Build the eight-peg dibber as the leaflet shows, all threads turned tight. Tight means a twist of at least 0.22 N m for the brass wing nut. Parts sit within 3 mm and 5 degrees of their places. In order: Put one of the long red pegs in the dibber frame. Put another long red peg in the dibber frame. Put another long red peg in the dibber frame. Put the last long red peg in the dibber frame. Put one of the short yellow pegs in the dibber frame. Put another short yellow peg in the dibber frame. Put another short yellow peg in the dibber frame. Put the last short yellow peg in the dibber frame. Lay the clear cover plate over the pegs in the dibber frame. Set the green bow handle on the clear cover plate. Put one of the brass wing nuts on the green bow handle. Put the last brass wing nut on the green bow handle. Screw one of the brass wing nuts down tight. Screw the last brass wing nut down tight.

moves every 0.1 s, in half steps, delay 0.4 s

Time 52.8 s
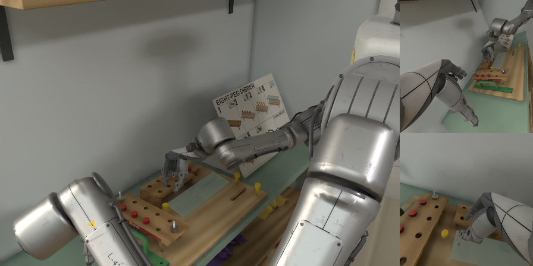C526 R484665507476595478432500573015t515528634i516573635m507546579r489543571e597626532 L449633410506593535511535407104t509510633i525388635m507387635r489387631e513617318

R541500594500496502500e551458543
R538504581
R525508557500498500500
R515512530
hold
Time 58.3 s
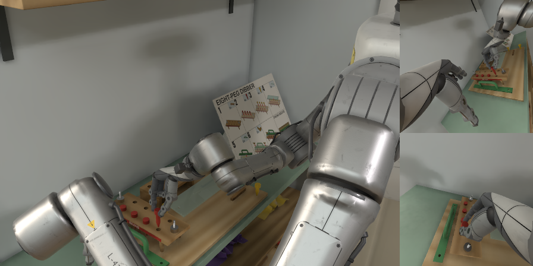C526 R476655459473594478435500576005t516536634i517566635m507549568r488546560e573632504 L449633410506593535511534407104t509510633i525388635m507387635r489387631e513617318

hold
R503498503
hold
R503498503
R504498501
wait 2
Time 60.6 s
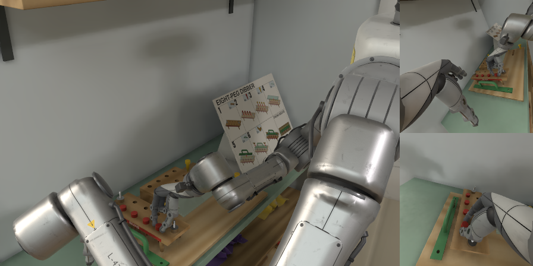C526 R477668459473594477435500576008t516534634i517567635m507549568r488546560e577634504 L449633410506593535511534407104t509510633i525388635m507387635r489387631e513617318

R510482560500488498500m500498507r501498506e515482559
R513502583500482498500t500499500m500498508r501497507e528476581
R514512596500480500500t500499500m499499508r501498507e539472587
R516516596500480500500m499500505r500499505e543470584
R515518590502480499500e540466573
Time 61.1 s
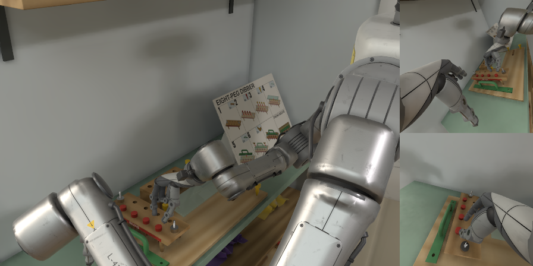C526 R478662466475594477432500573013t515530634i517572635m507548570r489545563e578632510 L449633410506593535511535407104t509510633i525388635m507387635r489387631e513617318

R514520577502480499500i499500500m500500502r500500502e535468562
R510518552500488500500e524480539
R506516526
R504508509
R503502503
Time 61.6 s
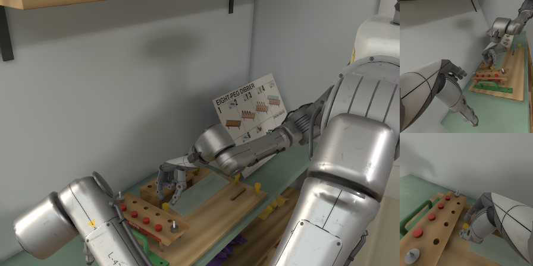C526 R481667490481595474419500559014t515529634i517572636m507547579r489543570e589624531 L449633410506593535511534407104t509510633i525388635m507387635r489387631e513617318

hold
hold
hold
R499502496
R494508490
R491512486
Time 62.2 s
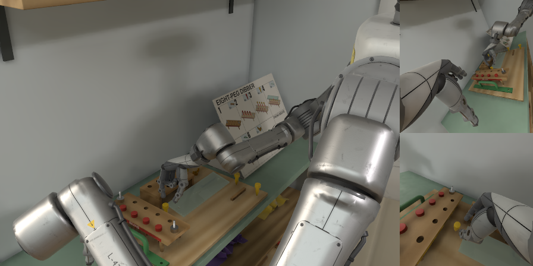C526 R481669493481594473418500558014t515529634i516572636m507546579r490543571e591623533 L449633410506593535511534407104t509510633i525388635m507387635r489387631e513617318

R492516484
R495514488
R499506494i500498500
R502502499t500503501i500494500
R502502500
Rt501504500i501494500
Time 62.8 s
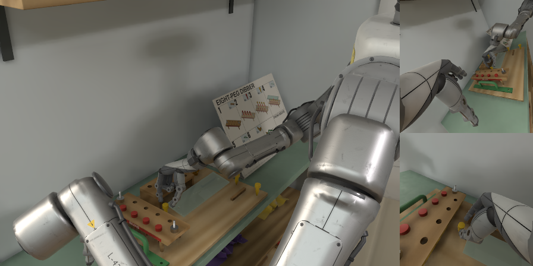C526 R479672490482594473418501557014t515529634i516572636m507546579r490543571e589625530 L449633410506593535511534407104t509510633i525388635m507387635r489387631e513617318

Rt501505500i501494500
Rt501505500i501494500
R502494500t500503499i500497499
R502482500t501507498i501493497m500500499r500501499
R502466500t501511496i502489495m500500496r500500497
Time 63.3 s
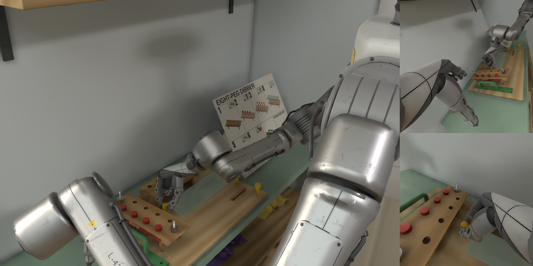C526 R479673489481594473418500558007t516533634i517566636m507547580r490543571e589625529 L449633410506593535511534407104t509510633i525388635m507387635r489387631e513617318

R500444502t501512496i502489496r500500497e483480519
R492430500t501512497i501489497m500500497r500500497e473474520
R469440499500504500500t501512497i501489497m500500497r500500497e456478504
R447462500500510500500t501512497m500500497r500500497e440486486
R426482501500512500500t501511497i502488496m500500497r500500497e429488471
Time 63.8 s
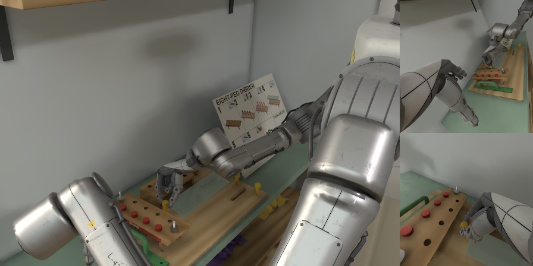C526 R478668489481594473418500558005t516534634i517564635m507547577r490543569e587623531 L449633410506593535511534407104t509510633i525388635m507387635r489387631e513617318

R418496501500512500500t501512497m500500497r500501497e427488462
R434498501500512500500t501512497m500500497r500501497e441490465
R459498500t501512496m500500497r500501497e460494476
R484498500501504502500t501512496m500500497e480496487
R498498501t501512496m500501498r499501499
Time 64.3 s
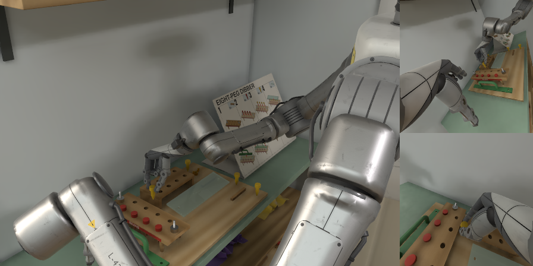C526 R465658489480594474422501563005t516534634i517564636m507547573r490543564e572619527 L449633410506593535511534407104t509510633i525388635m507387635r489387631e513617318

Rt501512497m500501498r499502499
Rt501512497m500501499
Rt501512497
Rt501512497
Rt501512497
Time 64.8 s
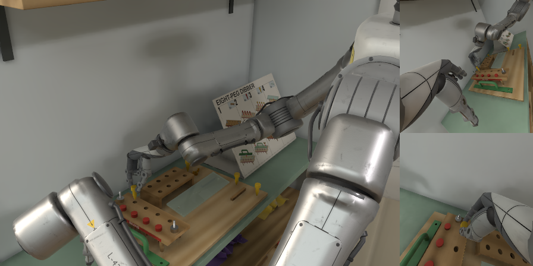C526 R456658489478595476426500567005t516534634i517564636m507548569r489545561e567618524 L449633410506593535511534407104t509510633i525388635m507387635r489387631e513617318

Rt501512497
R504500501t501512496
R501510502t501512496
R501522502t501512496
R502534500t501512497
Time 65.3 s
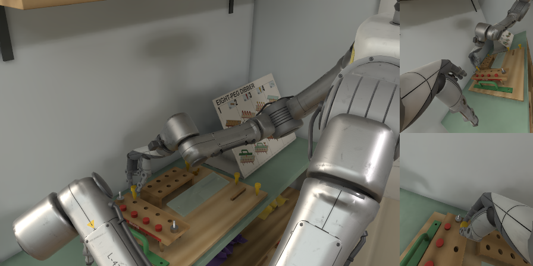C526 R456658489478595476426500567006t516534634i517564635m507548568r489547560e567618524 L449633410506593535511534407104t509510633i525388635m507387635r489387631e513617318

R502540500t501512497
R504532501t501512497
R504518501t500509498i501491498
R504506501t500503499i500497499
R504502501t500499500i500500499
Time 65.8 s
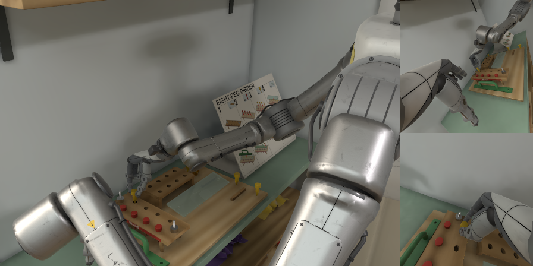C526 R456664489478595476426500567006t516534634i517564635m507548568r489547560e568620522 L449633410506593535511534407104t509510633i525388635m507387635r489387631e513617318

Ri500500499
R504498501t500499500i500501500
R507492504t500499500
R517486508t500497500i500503500
R544484523500506500500t499495500i499506500m500499503r500499503e531502526
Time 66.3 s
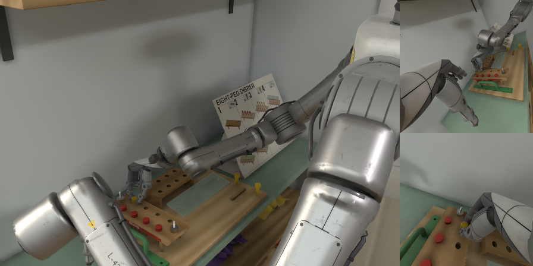C526 R456668490478595476426500567007t516533634i517566635m507548568r489547560e569621521 L449633410506593535511534407104t509510633i525388635m507387635r489387631e513617318

R570486535500510500500m500500505r500499506e553508535
R588494546500512500500t500498500m500497506e574512536
R597498552500512500500i500501500m500499507r500499506e584512535
R600500553500514498500t500501500m500501505r501499505e591508534
R601502551500514498500m500501504r501498504e591504530
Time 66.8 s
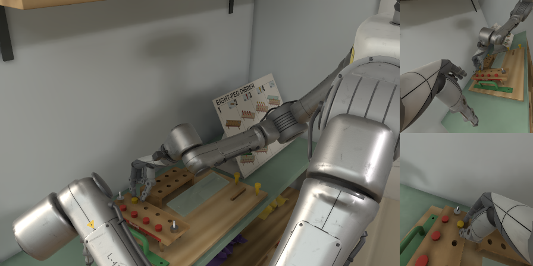C526 R462666493478595477428500569014t515529634i516570636m507548569r489546562e576622526 L449633410506593535511535407104t509510633i525388635m507387635r489387631e513617318

R601502551500514500500e594500529
R600502553500514500500m499500502r500499501
R600502555500512498500m499500502
R600502553500512498500
R600500553500514498500e596478521
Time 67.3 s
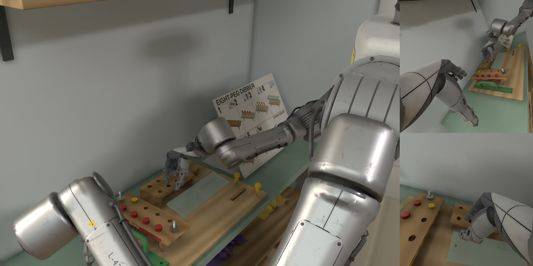C526 R488665507475595480436500577015t515529634i516573636m507547578r489544570e601624535 L449633410506593535511535407104t509510633i525388635m507387635r489387631e513617318

R600500553500514500500e596470521
R601502551500514500500e597466517
R599502551500514498500
R594504547500512498500
R582508542500512500500
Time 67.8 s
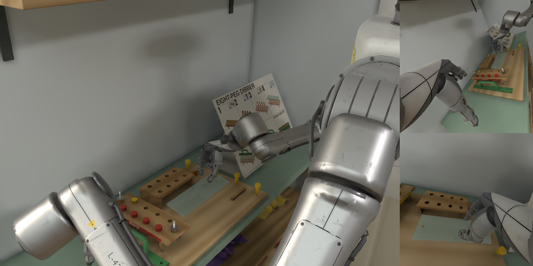C526 R514666521473595483447500585015t515529634i516573636m506547580r489543571e628620541 L449633410506593535511535407104t509510633i525388635m507387635r489387631e513617318

R557512530500508500500
R531514516e524486502
R513508507e505492503
Re500498502
hold
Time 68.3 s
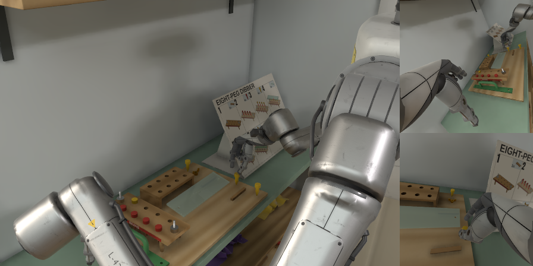C526 R538667534471595486457500590015t515529634i516573636m506547580r489543571e650611542 L449633410506593535511534407104t509510633i525388635m507387635r489387631e513617318

hold
hold
hold
hold
R500500498
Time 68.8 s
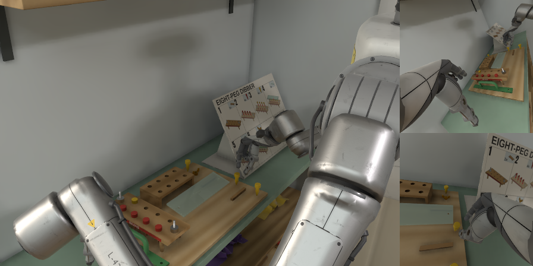C526 R540669536472595486457500590015t515529634i516573636m506547580r489543571e651610542 L449633411506593535511534407104t509510633i525388635m507387635r489387631e513617318

hold
hold
R500498498
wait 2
R497502497
R491508494
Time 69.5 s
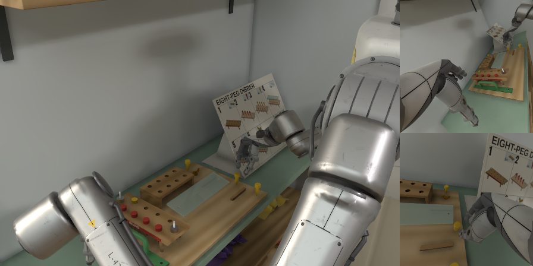C526 R540669536472595486457500590015t515529634i516573636m506547580r489543571e651610542 L449633411506593535511534407104t509510633i525388635m507387635r489387631e513617318

R485514492
R484516490
R487512493
R495506495t500502500i500497500
R500504498t501505500i500494500
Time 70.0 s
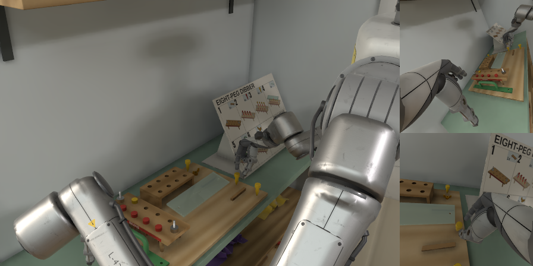C526 R538671535472595486457500590015t515529634i516573636m506547580r489543571e649613541 L449633411506593535511534407104t509510633i525388635m507387635r489387631e513617318

R502502499i500494500
Rt501504500i501493500
Rt501504500i501493500
Rt500501500i500497499
R500498500t500504499i500495498
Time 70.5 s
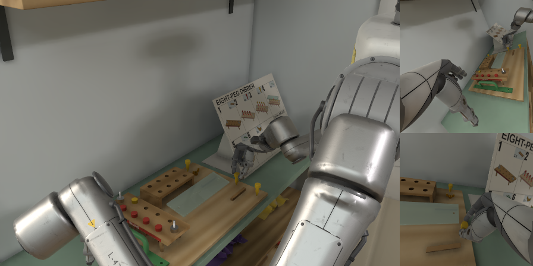C526 R536673534472595486457500590008t516533634i516568636m506547580r489543571e647615539 L449633410506593535511534407104t509510633i525388635m507387635r489387631e513617318

R500488500t501509497i501492497m500500497r500501498
R497476495t501513496i502489496r500500497
R481468485t501512496m500500496r500500497e475500510
R462464470500496500500t501511497i502488497m500500497r500500497
R438470456500492500500t501511497m500500497r500500497
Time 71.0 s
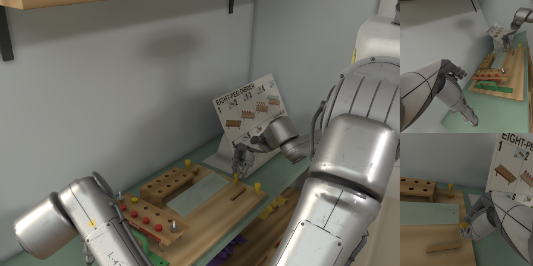C526 R536672534472595486457500590006t516534634i517565636m506547580r489543571e647615540 L449633410506593535511534407104t509510633i525388635m507387635r489387631e513617318

R423478444500492500500t501511497m500500497r500500497e412538491
R414482438500492500500t501511497m500500497r500501497e398538486
R415484436500490500500e397532482
R416484437500490500500t501511497m500500497r500501497e398526478
R416484439500490500500e399522474
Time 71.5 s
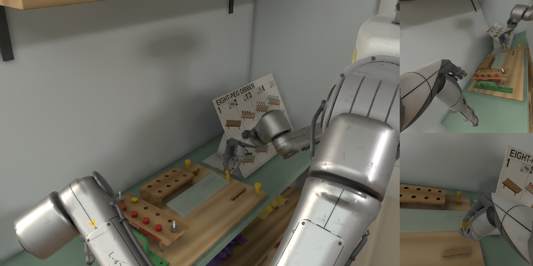C526 R523665524472595485453500589005t516534634i517564636m506547574r489544565e633620540 L449633411506593535511534407104t509510633i525388635m507387635r489387631e513617318

R416484439500492500500t501512497i501489496m500500497r500501498e400516472
R416484439500492500500e400510470
R416484439500492502500t501512497m500501498r500501499e405504469
R416484439500490502500e405500467
R417482441500490502500e408496463
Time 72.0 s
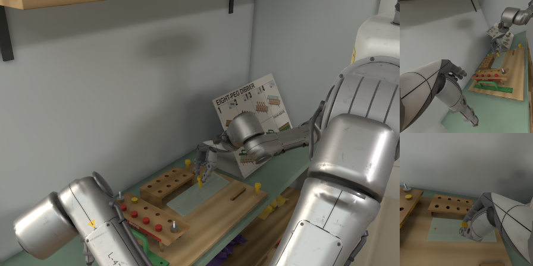C526 R500661507474595483446501584005t516534634i517564636m507547570r489545562e606627533 L449633410506593535511534407104t509510633i525388635m507387635r489387631e513617318

R419484442500492500500e410490462
R423488442500492502500e417486461
R432492451500492502500
R454500468500494502500
R477506484
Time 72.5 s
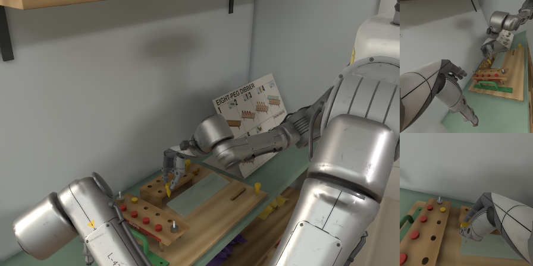C526 R476657490476595481439501580006t516534634i517564636m507548568r489546561e580626523 L449633410506593535511534407104t509510633i525388635m507387635r489387631e513617318

R495504495
hold
hold
hold
hold
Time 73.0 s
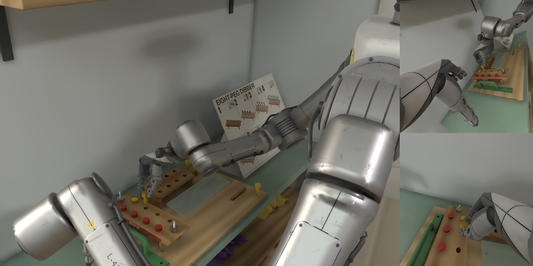C526 R465658482476595480436500577005t516534634i517564636m507548568r489546561e570624517 L449633410506593535511534407104t509510633i525388635m507387635r489387631e513617318

hold
hold
R505498503
hold
hold
hold
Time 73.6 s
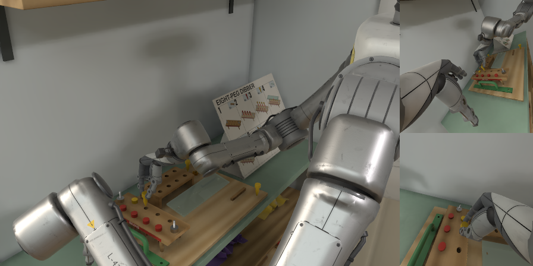C526 R465658482476595480436500577005t516534634i517564636m507548568r489546561e570625517 L449633410506593535511534407104t509510633i525388635m507387635r489387631e513617318

R504504501
R503512503
R503524503
R503534503
R504534501
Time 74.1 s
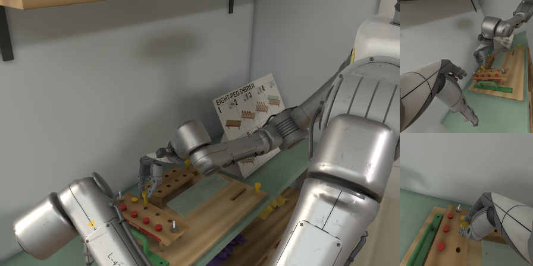C526 R465658482476595480436500577005t516534634i517564636m507548568r489546561e570625517 L449633410506593535511534407104t509510633i525388635m507387635r489387631e513617318

R504528501e502502499
R504518501
R503508503t501509498i502491497
Rt500503499i500497499
R502500500t500499500i500501500
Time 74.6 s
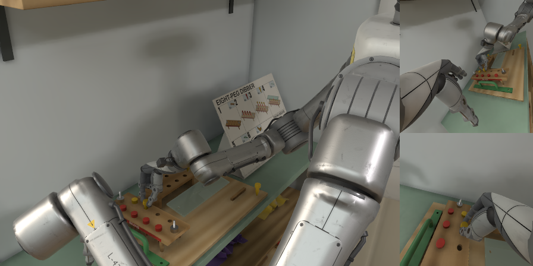C526 R466666482476595480436500577005t516534634i517564636m507548568r489546561e572626516 L449633410506593535511534407104t509510633i525388635m507387635r489387631e513617318

R502500500
R504498501i500501500
R503488503t500499500i500501500
R506478508t499497500i499503500
R516474528500504500500t499494500i499507500m500500502r500499503
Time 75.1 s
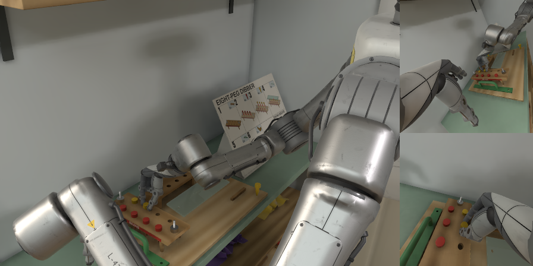C526 R466668483476595480436500577008t516533634i517566636m507548568r489546561e573627516 L449633410506593535511534407104t509510633i525388635m507387635r489387631e513617318

R528478554500510500500t499495500m500497505r500499506
R539488577500512502500t500498500i500504500m500499507r500499506e540496540
R547500594500514502500t500501500m500500504r500499506e552494548
R550504600500516502500i500499499m500500502r500499505e557494547
R550504600498516501500m500500502e556494540
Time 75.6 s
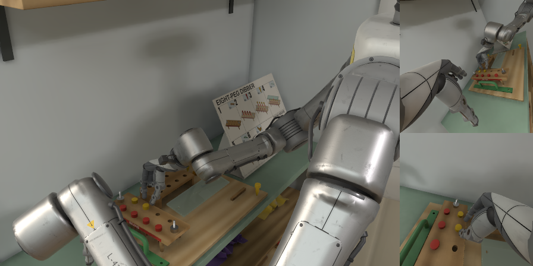C526 R468663489475595481439500579016t515528634i516572636m507548571r489545564e576626519 L449633410506593535511535407104t509510633i525388635m507387635r489387631e513617318

R548504600500516502500e557492538
R548506600500516502500m500500502e555490536
R548506598500516502500m500500502e554488533
R550504598500516502500m500500502e550486531
R550504600500516500500m500500502e551484529
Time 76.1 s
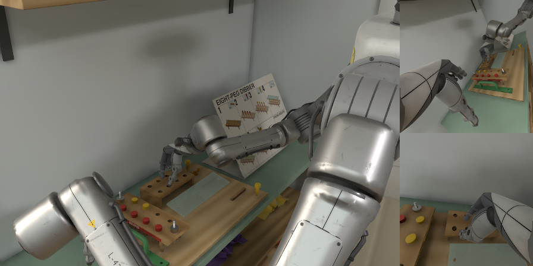C526 R480664515471594483451500587015t515529634i516573635m507547576r489544571e591625531 L449633410506593535511535407104t509510633i525388635m507387635r489387631e513617318

R548504600500516500500m500500502e545482527
R545508593500516502500m500501502e542484522
R542510582500516502500e535488517
R530512556e522492509
R517512531502504500500e510498502
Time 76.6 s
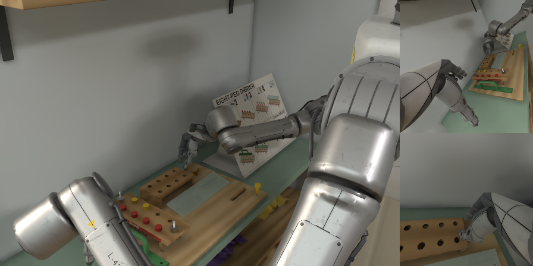C526 R493666542468594487464501593014t515529634i516573635m507546579r489544571e606621540 L449633410506593535511534407104t509510633i525388635m507387635r489387631e513617318

R508510510e500500498
hold
hold
hold
hold
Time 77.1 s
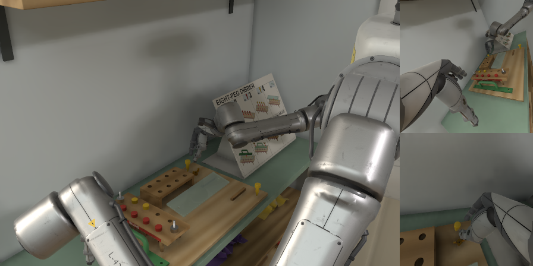C526 R499669556466594489471500596015t515529634i516573635m507547580r489544571e612619543 L449633411506593535511534407104t509510633i525388635m507387635r489387631e513617318

hold
hold
R500498498
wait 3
R496502499
R490506498
R483512494
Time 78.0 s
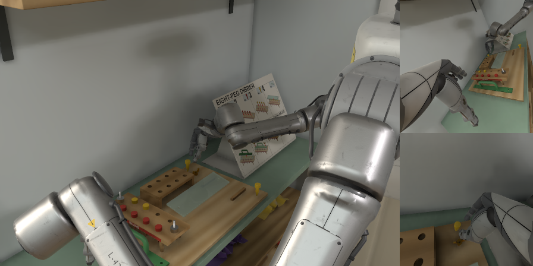C526 R498669556466594490471500596015t515529634i516573635m507547580r489544571e612619543 L449633410506593535511534407104t509510633i525388635m507387635r489387631e513617318

R481514493
R488510497
R495506497t500502500
Rt501505500i500496500
R500500500t501505500
Rt501505500i500496500
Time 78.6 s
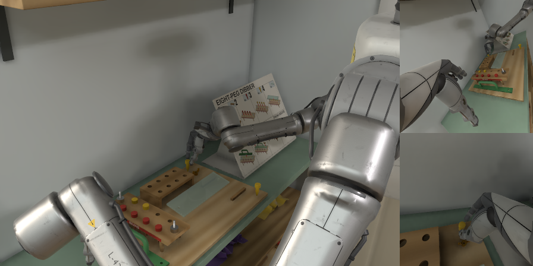C526 R494672555466594490471500596015t515529634i516573635m507547580r489544571e608620541 L449633410506593535511534407104t509510633i525388635m507387635r489387631e513617318

Rt500504500i500496500
Rt500504500i500496500
R502496499t500502500i500498500
R504482499t500504499i500497499
R502464499t500508497i501492497m500500497r500500498
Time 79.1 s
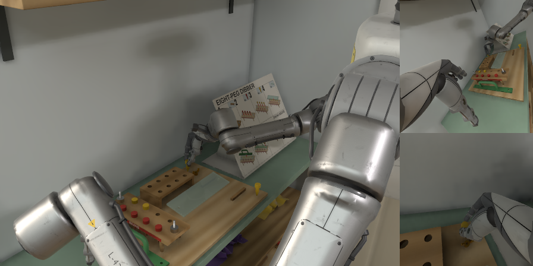C526 R494673555466594490471500596007t516534634i516569635m507547580r489544571e607621540 L449633410506593535511534407104t509510633i525388635m507387635r489387631e513617318

R501440496t501511496i502489496r500500497e493482519
R497426485t501511497m500500496r500500497e489480522
R493440461500496500500t501511497m500500497r500500497e483490510
R484464437500490500500t501511497i501491498m500500497r500500497e477502494
R479484415500486500500t501511497m500500497r500500497e471512483
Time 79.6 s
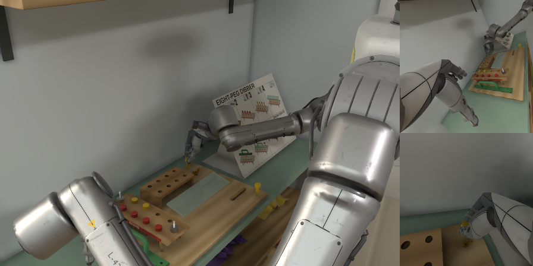C526 R494668554466593490471500596004t516536634i517567635m507547578r489544570e608619542 L449633410506593535511534407104t509510633i525388635m507387635r489387631e513617318

R478494404500484500500t501511497m500500497r500501497e467518476
R477500400498484500500t501510497i502490497m500500497r500501497e462520470
R475500399498486500500t501510497m500500497r500501497e460520470
R477500400500486500500t501510497m500500497e458518467
R477500400500484500500t501510497m500500497r500501498e459518465
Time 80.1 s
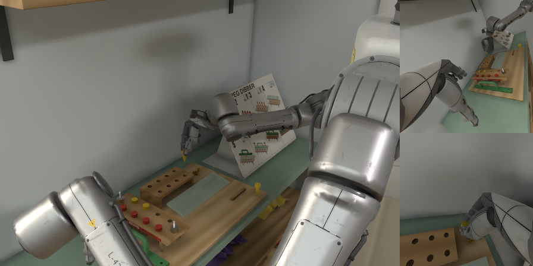C526 R490657539467593488464500593004t516537634i517567635m507548574r489544565e602620540 L449633410506593535511534407104t509510633i525388635m507387635r489387631e513617318

R476500402500484500500e457516465
R477500400498484500500e456514463
R476500402498486500500e456512461
R478500402500486500500e455510458
R478498402500484502500e455510458
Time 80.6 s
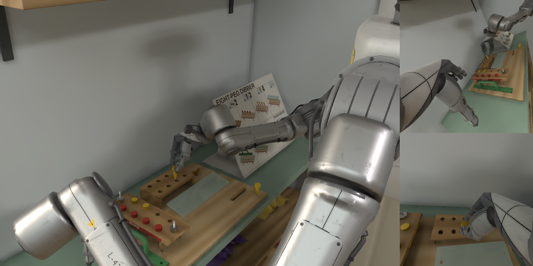C526 R483657511469594483451500587004t516537634i517567635m507548569r489546561e591625531 L449633410506593535511534407104t509510633i525388635m507387635r489387631e513617318

R479498409498486501500e458508459
R484500430498490500500e467504467
R490498454500492500500
R499500479
hold
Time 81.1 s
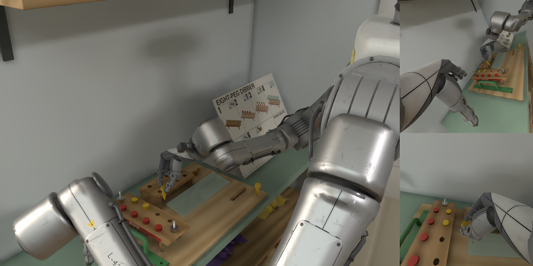C526 R477658484472594479440500580004t516537634i517567635m507548568r489546560e580628520 L449633410506593535511534407104t509510633i525388635m507387635r489387631e513617318

R504498501
hold
hold
hold
hold
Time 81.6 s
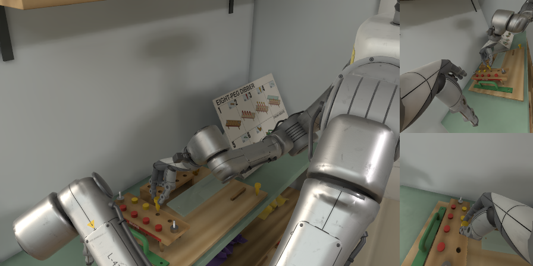C526 R475658475473594478436500577004t516537634i517567635m507548568r489546560e577628516 L449633410506593535511534407104t509510633i525388635m507387635r489387631e513617318

R503498503
hold
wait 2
R504504501
R504512499
R502524499
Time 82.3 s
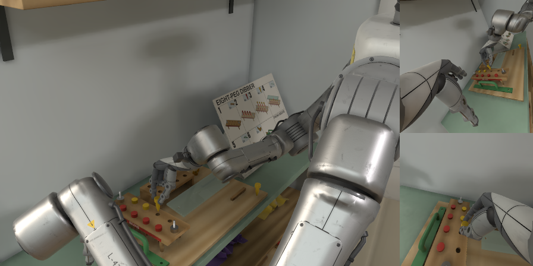C526 R475658476473594477436500577004t516537634i517567635m507548568r489546560e577628517 L449633410506593535511534407104t509510633i525388635m507387635r489387631e513617318

R502534499
R504534499
R504528499e504502499
R504518501
R501508502t501508498i500492498m500501499r500501500
R501504502t500503499i500497499m500501500r500501500
